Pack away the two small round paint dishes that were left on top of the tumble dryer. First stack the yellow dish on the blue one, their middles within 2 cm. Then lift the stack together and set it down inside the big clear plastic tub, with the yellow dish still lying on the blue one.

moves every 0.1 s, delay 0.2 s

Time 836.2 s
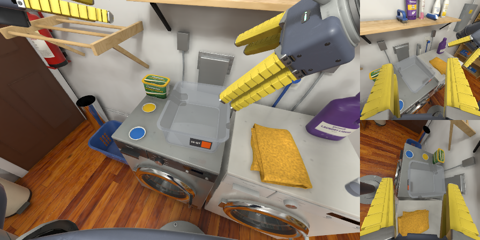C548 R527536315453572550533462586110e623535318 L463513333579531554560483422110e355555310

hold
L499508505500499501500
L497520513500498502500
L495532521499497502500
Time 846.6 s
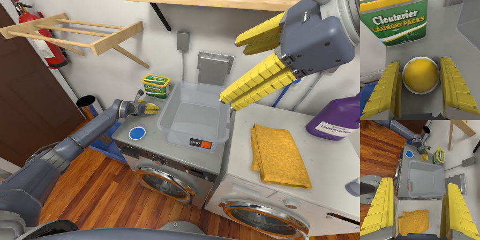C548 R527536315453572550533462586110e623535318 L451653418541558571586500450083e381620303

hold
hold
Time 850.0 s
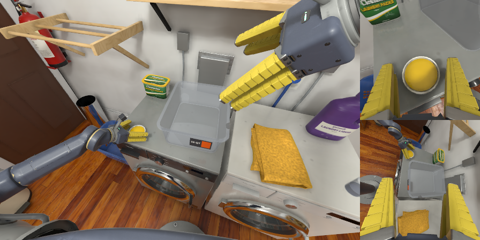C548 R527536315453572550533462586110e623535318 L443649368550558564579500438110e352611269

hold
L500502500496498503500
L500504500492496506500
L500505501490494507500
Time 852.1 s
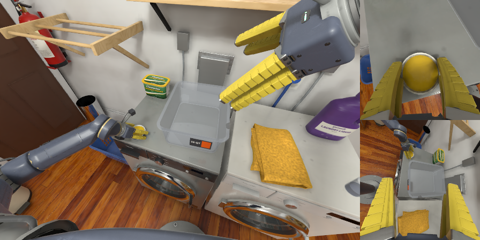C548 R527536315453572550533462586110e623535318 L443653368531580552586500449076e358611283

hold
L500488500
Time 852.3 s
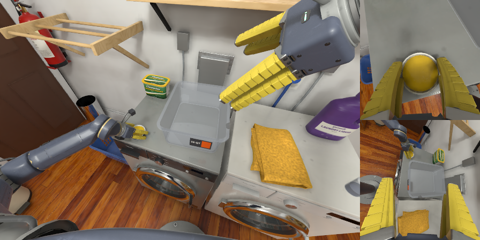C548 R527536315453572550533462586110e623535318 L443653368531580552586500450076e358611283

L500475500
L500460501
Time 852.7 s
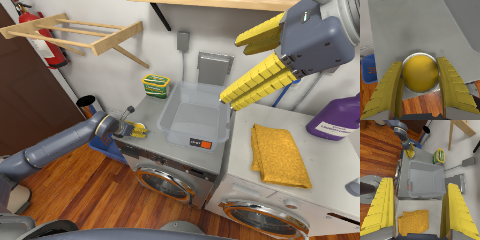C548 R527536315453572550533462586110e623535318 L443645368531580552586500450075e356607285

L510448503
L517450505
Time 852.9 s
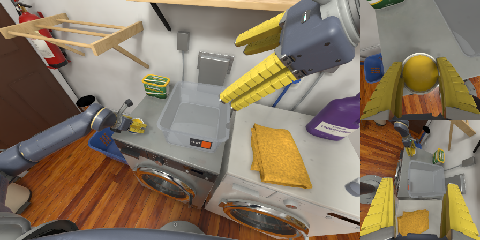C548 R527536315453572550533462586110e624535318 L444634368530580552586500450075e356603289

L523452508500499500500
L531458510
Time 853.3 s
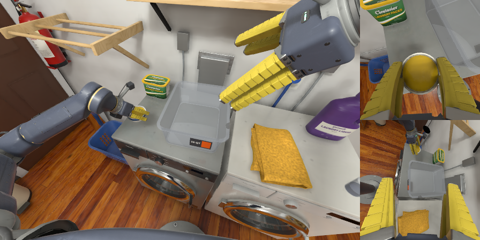C548 R527536315453572550533462586110e623535318 L451617370530580552587500450075e359598299

L545479514e534480544
L543486513500499500500e529473539
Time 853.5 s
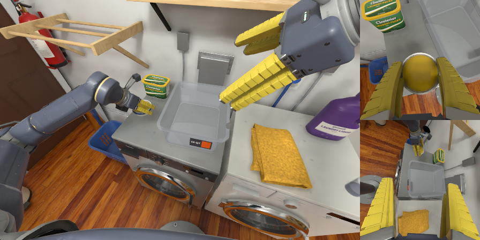C548 R527536315453572550533462586110e623535318 L461609374530580552587500450075e369594313

L538491512e527477531
L532495509e523485523
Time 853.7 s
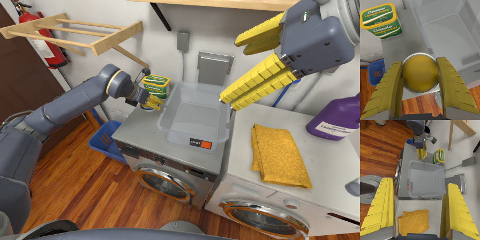C548 R527536315453572550533462586110e623535318 L470606377529580553587501451075e376589322

L525497508e518487517
L514498504e509491509
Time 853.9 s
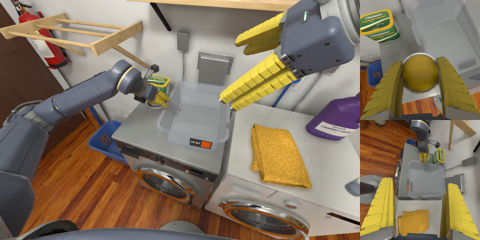C548 R527536315453572550533462586110e623535318 L477605379529580552587500451075e381585327

hold
hold
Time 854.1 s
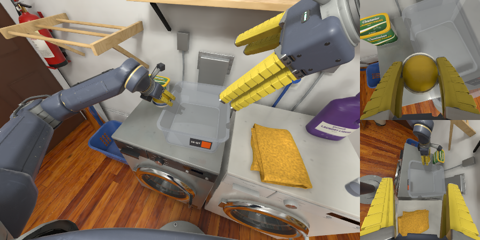C548 R527536315453572550533462586110e623535318 L481604380529580553587500451075e384583330

L499500500
hold
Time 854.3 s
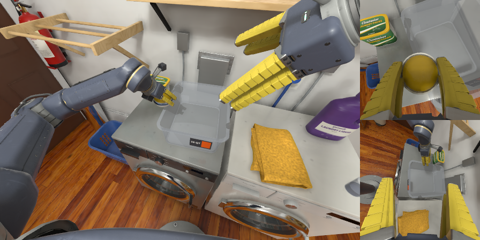C548 R527536315453572550533462586110e624535318 L481604380529580553587500451075e384583330

hold
L512500504e508490508
L526500508e519485516
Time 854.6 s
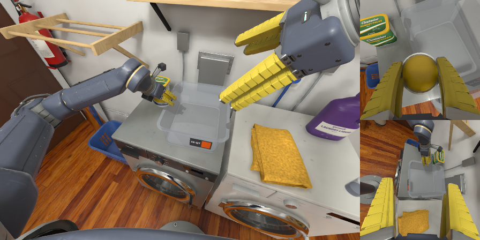C548 R527536315453572550533462586110e624535318 L481605380529580553587500451075e384583329

L538502512e531482523
L543505513e536483523
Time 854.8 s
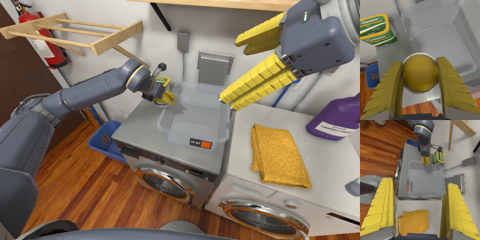C548 R527536315453572550533462586110e624535318 L484605381529580553587500451075e388580333

L545511513500499500500e539486522
L545517513e539489519
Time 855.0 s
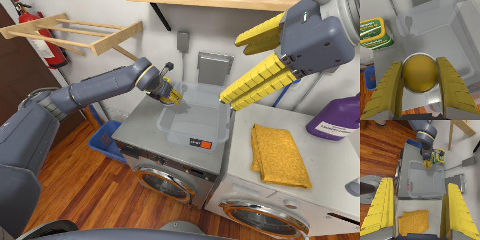C548 R527536315453572550533462586110e623535318 L492606384529580552587500451075e395577338

L542525512e537493515
L537531512e534500511
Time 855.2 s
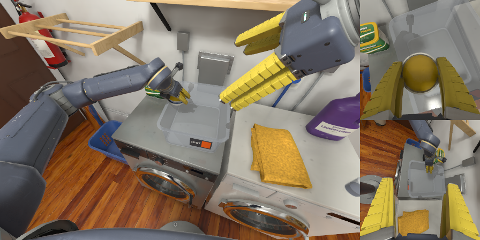C548 R527536315453572550533462586110e623535318 L502609387528580552588500452075e403574342

L531538509e528507507
L524543507e523513503
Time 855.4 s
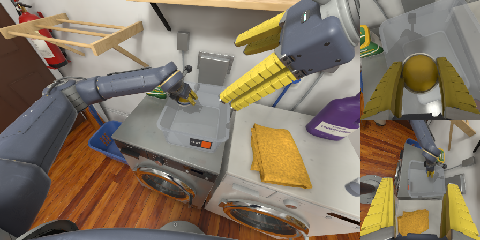C548 R527536315453572550533462586110e623535318 L508612389528580553588500452075e407574343

L517546505e517521499
L511546503500499499500e513528495
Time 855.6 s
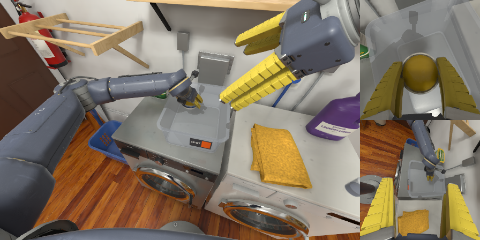C548 R527536315453572550533462586110e623535318 L516623391528580553588501452075e416576345

L506543501e508528493
L502538500e504524493
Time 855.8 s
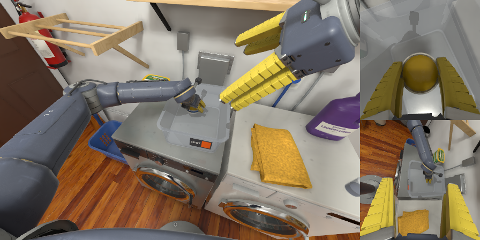C548 R527536315453572550533462586110e623535318 L520632393528580553588500452075e419582345

L500531500e502515495
L500526499e502508498
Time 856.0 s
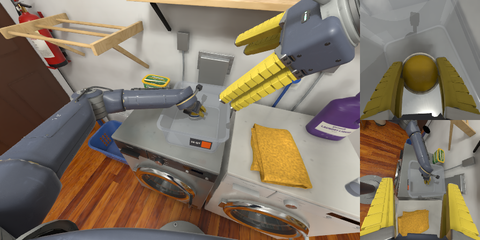C548 R527536315453572550533462586110e623535318 L521641393528580553588500453075e420587343

L500519499e502503499
L500514499500500500529e502501500
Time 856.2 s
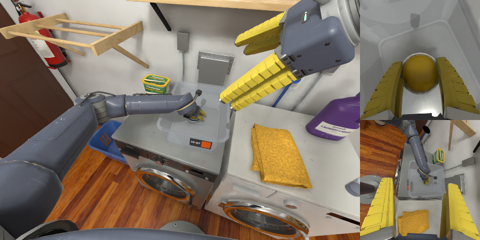C548 R527536315453572550533462586110e624535318 L521647393528580553588500453075e421589343

L499507500
hold
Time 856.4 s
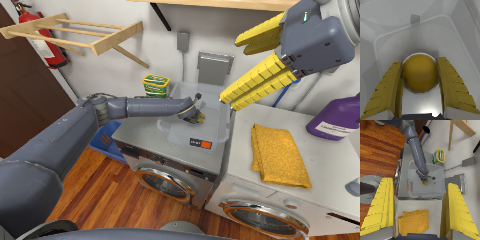C548 R527536315453572550533462586110e623535318 L521651393528580553588500453075e421589343

hold
hold
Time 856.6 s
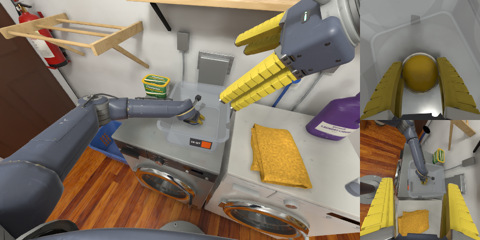C548 R527536315453572550533462586110e623535318 L521652393528580553588500453075e422589343

hold
hold
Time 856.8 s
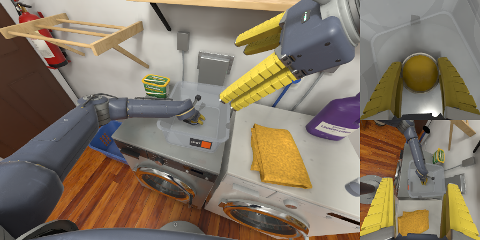C548 R527536315453572550533462586110e623535318 L521652393528580553588500453091e421589343

hold
hold
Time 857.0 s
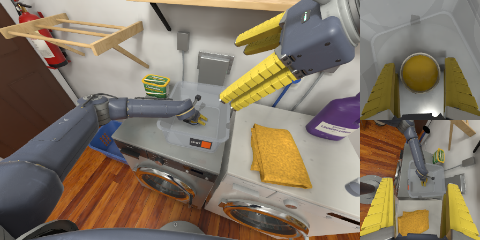C548 R527536315453572550533462586110e623535318 L521652393528580553588500453105e421589343

hold
L499485498
L498468495
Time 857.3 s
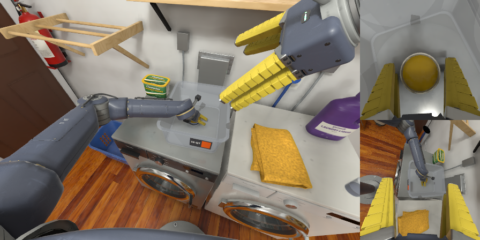C548 R527536315453572550533462586110e623535318 L521652393528580553588500453105e421589343

L496454492
L494450489
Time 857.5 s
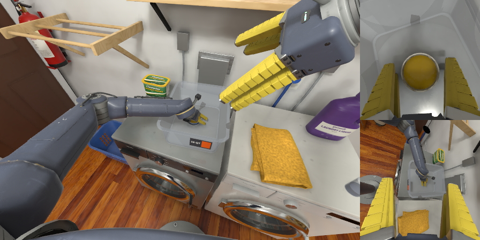C548 R527536315453572550533462586110e623535318 L520646392528580553588500453105e420585344

L492447487
L492447484e488461506
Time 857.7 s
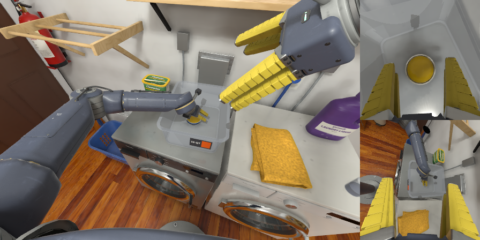C548 R527536315452572550533462586110e623535318 L519636390529580553588500453105e418579345

L491448482
L490450482
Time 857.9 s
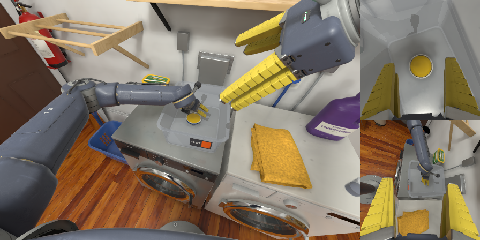C548 R527536315452572550533462586110e624535318 L518625386529580553588500453105e415571346

L490456483
L492463486
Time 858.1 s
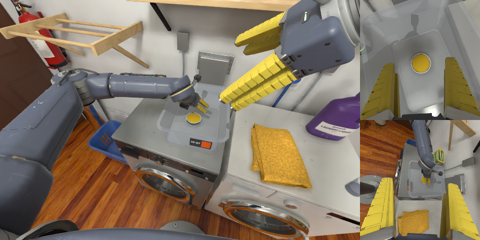C548 R527536315452572550533462586110e623535318 L516617383529580553588500453105e414567346

L495472489
L496480493
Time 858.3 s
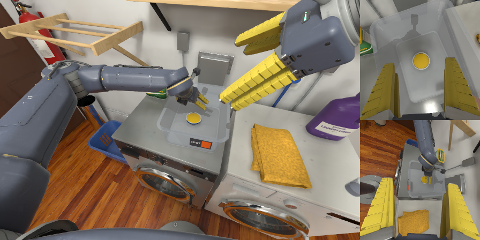C548 R527536315452572550533462586110e624535318 L514606379529580553588500453105e411558346

L498490496
L499496499
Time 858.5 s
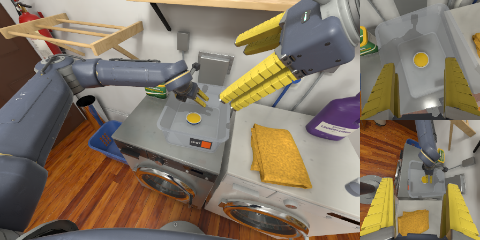C548 R527536315452572550533462586110e623535318 L513602378528580553588500453105e410555346

hold
hold
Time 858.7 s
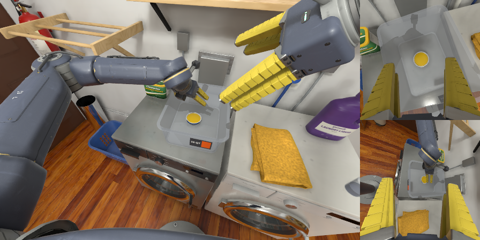C548 R527536315453572550533462586110e623535318 L513601377528580553588500453105e410554346

hold
hold
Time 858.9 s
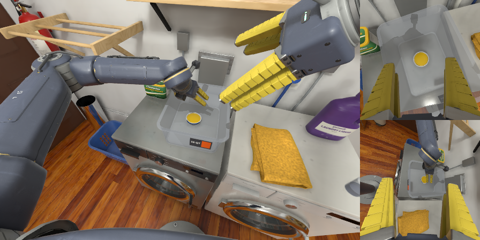C548 R527536315453572550533462586110e624535318 L513601377528580553588500453105e410554346

hold
hold
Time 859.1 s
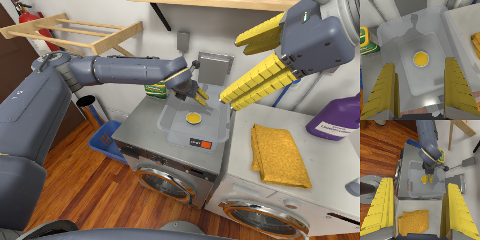C548 R527536315453572550533462586110e623535318 L513601377528580553588500453105e410554346

hold
hold
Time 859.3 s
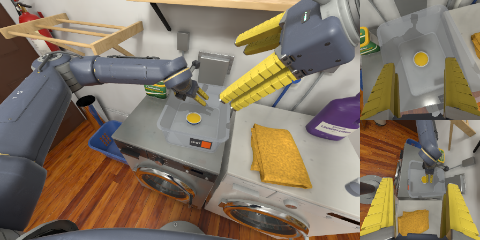C548 R527536315453572550533462586110e623535318 L513601377528580553588500453105e410554346

hold
hold
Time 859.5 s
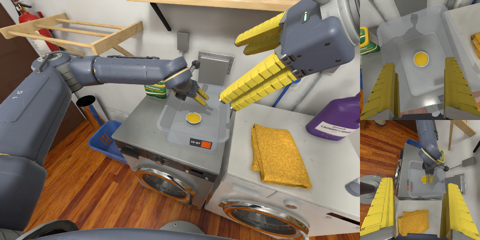C548 R527536315453572550533462586110e623535318 L513601377528580553588500453105e410554346

done
